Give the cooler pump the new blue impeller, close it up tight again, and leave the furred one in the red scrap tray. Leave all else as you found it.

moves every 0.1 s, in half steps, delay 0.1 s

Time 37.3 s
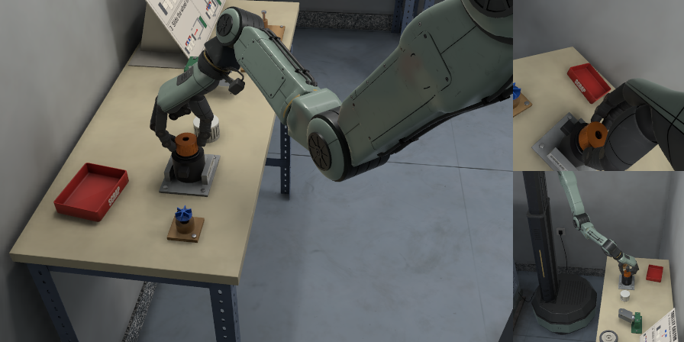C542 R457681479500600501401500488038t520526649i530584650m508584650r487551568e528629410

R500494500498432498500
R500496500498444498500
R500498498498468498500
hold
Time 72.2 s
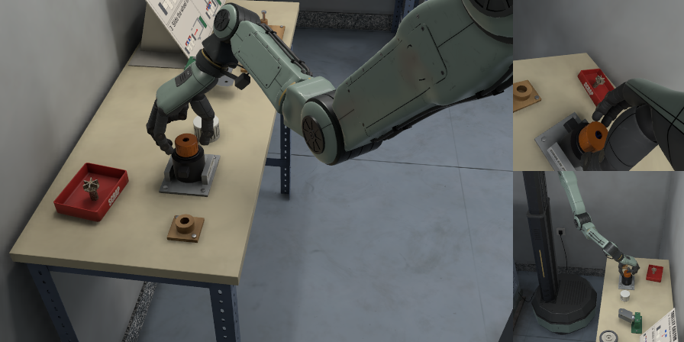C542 R457682479500600501404500471054t520519649i531592650m509592650r487549580e525623417

R502498498500460500500
hold
R502500498500498498500
hold
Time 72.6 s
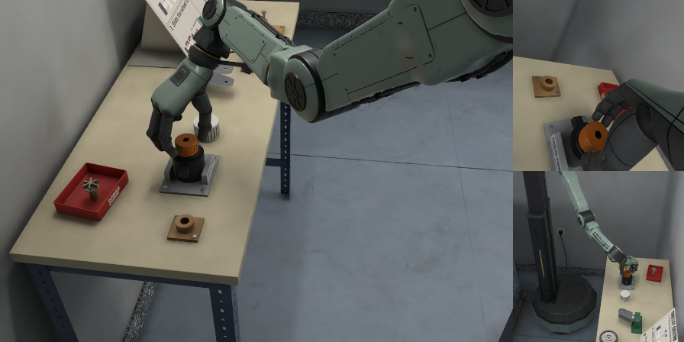C542 R457681479499600500418500443054t520519649i531592650m509592650r487549580e520614425

hold
Rt500501500i500499500m500498500
Rt500505500i500496500m500495500
Rt500508500i500495500m500494500
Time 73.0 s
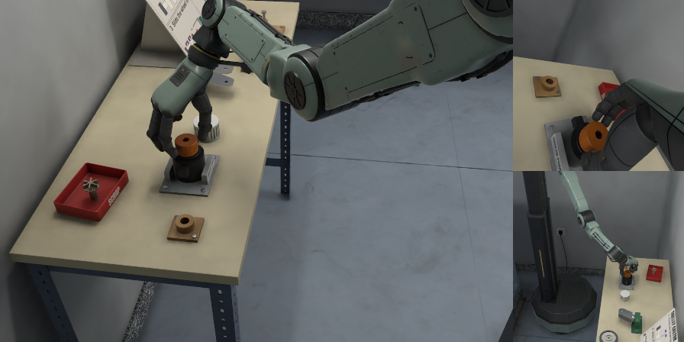C542 R457682479500600500418500443053t520519649i531592650m508592650r487549580e520614425

Rt500505500i500495500m500494500
Rt500504500i500495500m500495500
R498500500500504500500t500498500i500495500m500499500
R498500500500518500500t501518496i499492498m499491496r500500499
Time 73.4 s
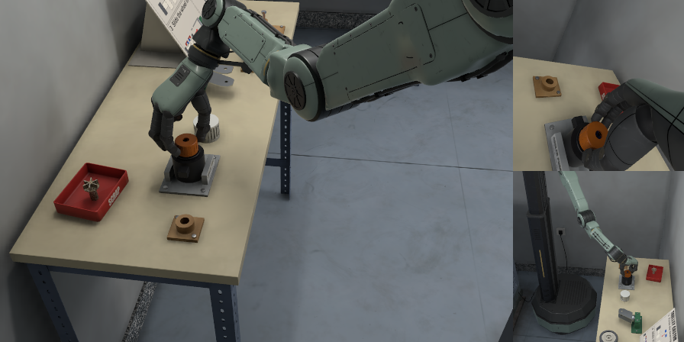C542 R457681479500600500417500444042t520524649i531586650m509586650r487549580e520614425

R500500500500536500500t503538488i498484496m499482493r500500496
R502500500500552500500t505549481i497479493m499478491
R500498500500564500500t505545483i498480494m499479492r500500496
R498498500500570500500t505543484r500500497
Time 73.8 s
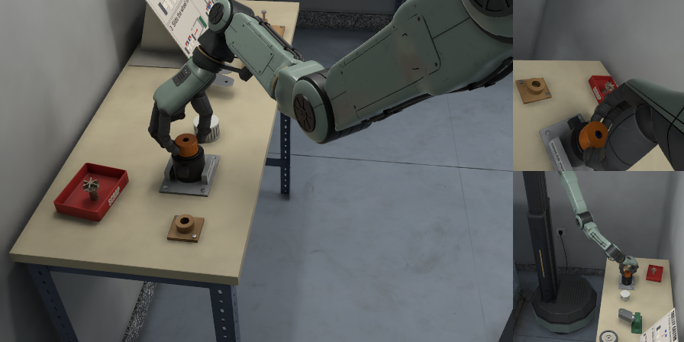C542 R457682479501600500406500466038t519527648i531584650m508584649r487549576e524622418

R498498500502572500500t505539487i497481495m499480493r500500497
R498500500502572500500t504532490i497485496m500484495r500501497
R498500500502568502500t504526493i498488497m500487496r500501497
R500500500502566500500t503521495i499491498m501490497r500501497
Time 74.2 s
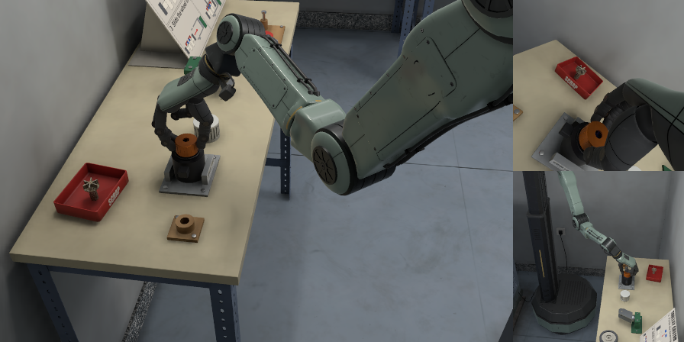C542 R457682479500600500404500526038t519527648i531584650m507584649r487549572e531634401

R500500500500564500500t502518497i499493499m500492498r500501497
R498500500500564500500t501516497m500492498r500501497
R498500500500562500500t501518497r500501498
R500500500502560500500t502519496r500501499
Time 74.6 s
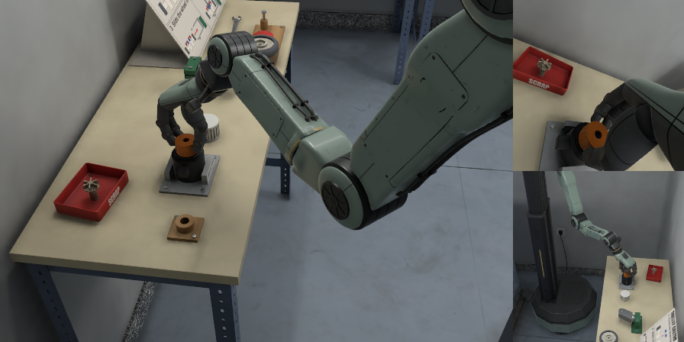C542 R457682479500600499424500565039t519526649i531584650m508584650r487550569e531638394

R500500500502560498500t502520495i499492498m500491497
R498500500500560498500t502519496
R498500500500560500500t502520495
R498500500500562500500t503522495i498490498m500489497
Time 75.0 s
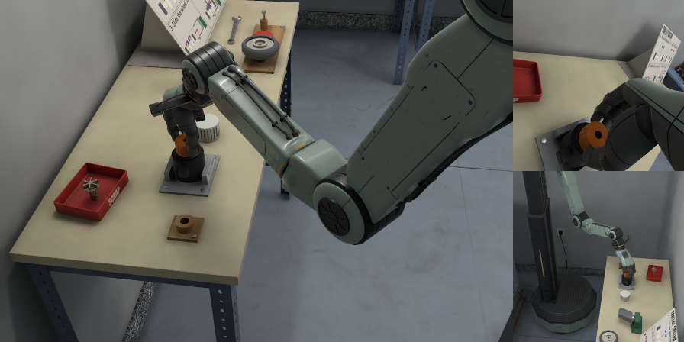C542 R457682479500600500466500594039t519526649i531584650m508584650r487551568e528638389

R498500500500564498500t503523495
R498500500500566498500t503524494
R500500500500570498500t503523494
R500500500500574498500t503522495
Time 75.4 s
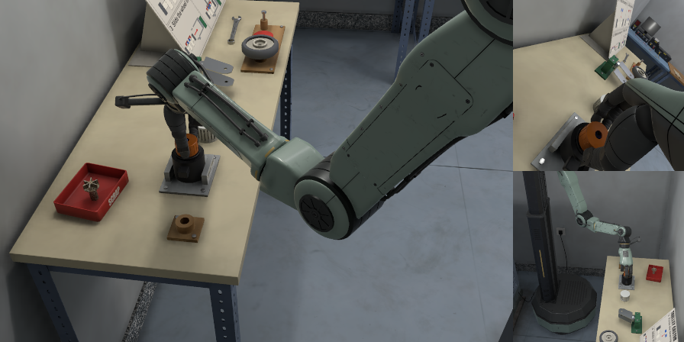C542 R457682479500600500509500600039t519526649i531584650m508584650r487551568e522636390

R498500502498576498500
R498500500498574500500
R500500500498572500500t503521496i499491498m500490497
R500500500498568498500
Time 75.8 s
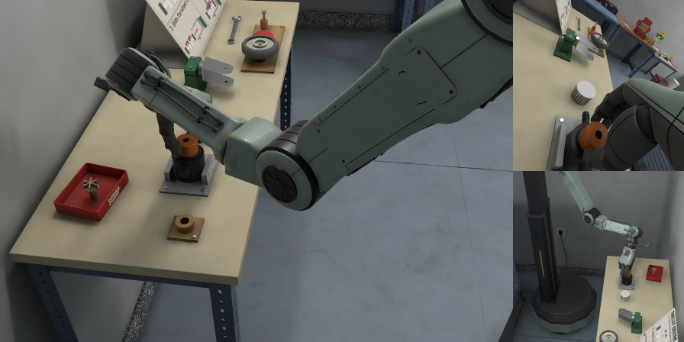C542 R457682479499600501561500579039t518526649i531584650m508584650r487551568e509627397

R500500500498562498500t504520496
R500500500498542498500i499492498
R500500500498518500500t504519496m500491497
R500498500498504500500t504518496
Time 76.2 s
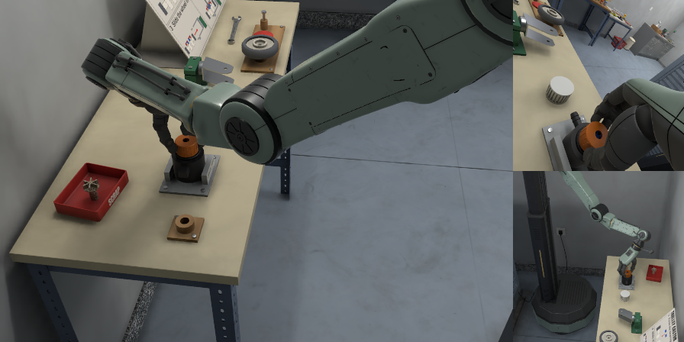C542 R457682479500600501589499545039t518526649i531584650m508585650r487551568e497614407

hold
R500500500t503516496i499493498m500492497
Rt501507499i499497499m500496499
Rt499500500i500500501m500500501
Rt500499500i500501500m500501500
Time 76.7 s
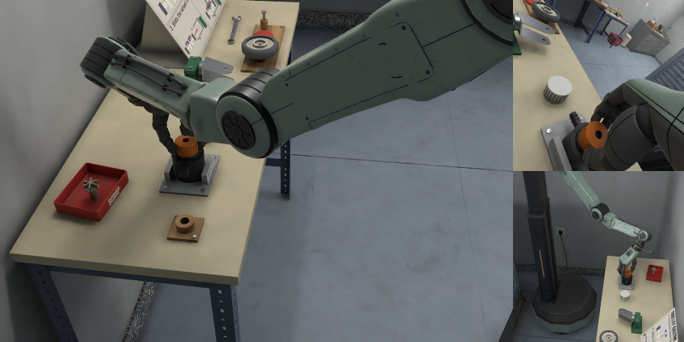C542 R457682479500600501589500545040t519526649i531585650m508585650r487551568e497614407

hold
R500502500498494500500t500499500i500501499m500501499
R500500500498486500500t500499500i500502500m500502500
R500500500500470500500t500495500i500506500m500506500r500499502
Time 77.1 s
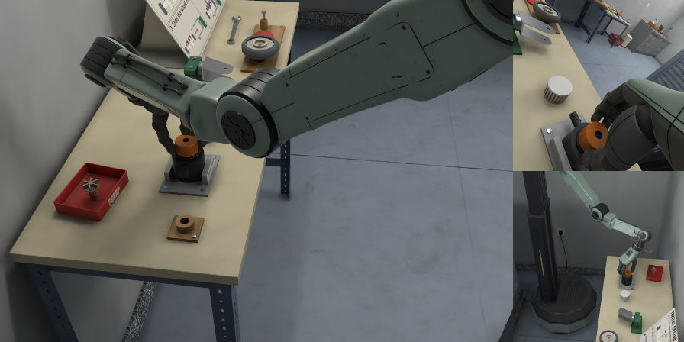C542 R457682479500600500589500546043t518524649i531586650m508587650r487551568e497614407

R500500498500450500500t501495500m500507500r500498506
R502500498500438500500t501497500m500504500r500499506
R502500498502430500500r500499507
R502502500502426500500r500499506
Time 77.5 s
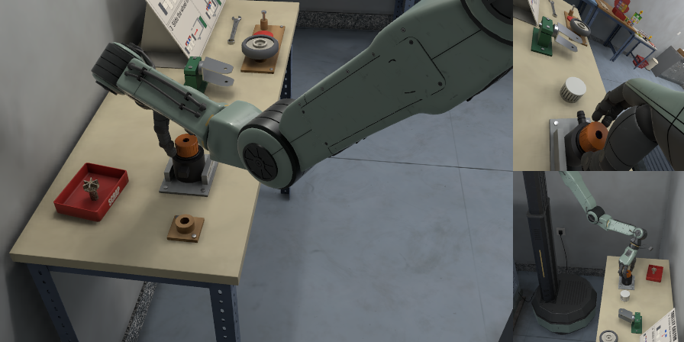C542 R457682479500600499568500574054t519519649i531592650m508593650r487550573e506624400

R500502500500424502500r500499505
R500500500500426502500
R500500500500430502500
R500502500500434500500r500500501
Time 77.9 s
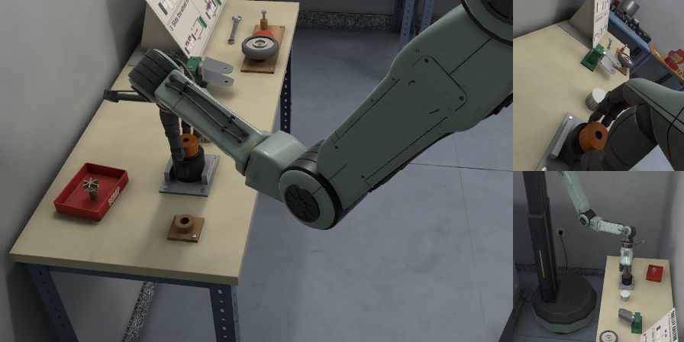C542 R457682479500600500517500599054t519519649i531592650m508593650r487549579e519635391

R500502500500434500500
R500500500500436502500
R502500500498438502500
R502502500498438502500
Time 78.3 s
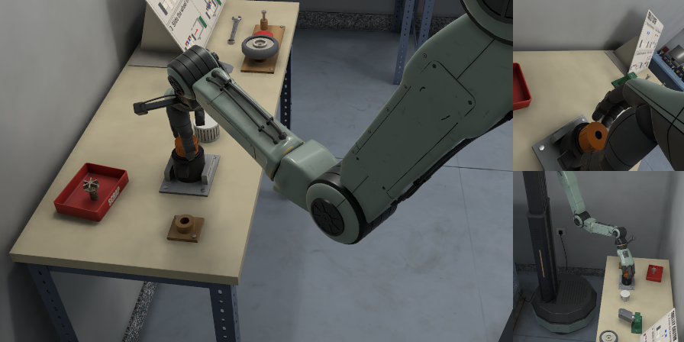C542 R457681479501600501467500594054t519519649i531592650m508593650r487549580e528638389

R500500502500438502500
R500500502500440502500
R500500500498440502500
R500502500498438500500
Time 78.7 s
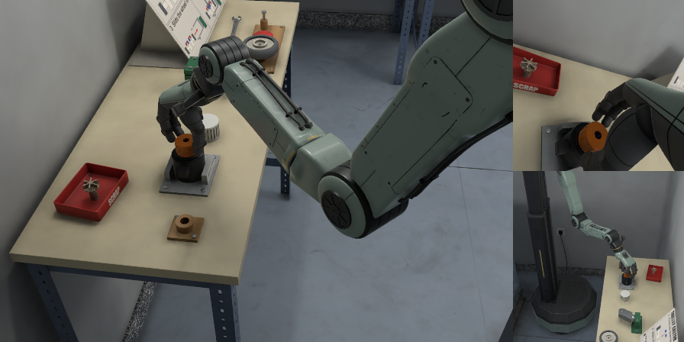C542 R457681479500600501423499564054t519519649i531592650m508593650r487549580e532637394

R500500500498436500500
R500500500498434500500
R500500502498432500500
R500500502498430500500
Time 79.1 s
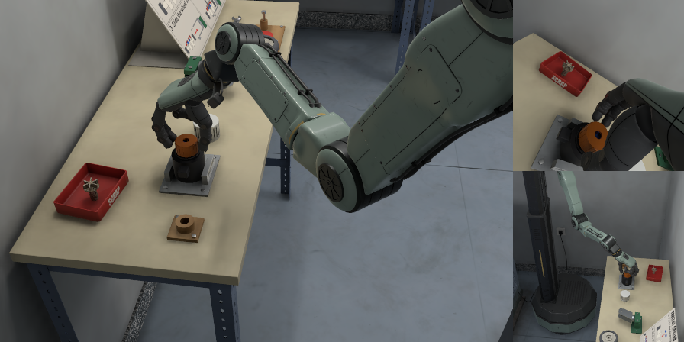C542 R457682479500600501402500520054t519519649i531592650m508593650r487549580e529632405

R500500500498428500500
R500500500498426500500
R500498500498430500500
R500498500498440498500
